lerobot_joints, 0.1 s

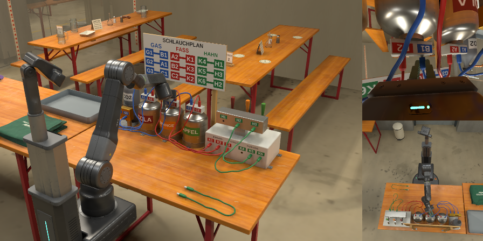R joints -5 39 67 61 24 111, 785 113 254, 79 43 -44, -48 88 -1, 14. Torso joints 374. Base. Camera -946 -1061 1099, 76 48 -43, 53 -85 -1
{"j1.pos": -5.2, "j2.pos": 38.8, "j3.pos": 66.7, "j4.pos": 60.5, "j5.pos": 24.3, "j6.pos": 110.5, "grip.pos": 13, "t1.pos": 374.0, "forward.pos": 0.0, "left.pos": 0.0, "turn_left.pos": 0.0}

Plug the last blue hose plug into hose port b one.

{"j1.pos": -5.2, "j2.pos": 39.7, "j3.pos": 67.0, "j4.pos": 60.3, "j5.pos": 24.3, "j6.pos": 110.5, "grip.pos": 0, "t1.pos": 373.3, "forward.pos": 0.1, "left.pos": 0.0, "turn_left.pos": 0.0}
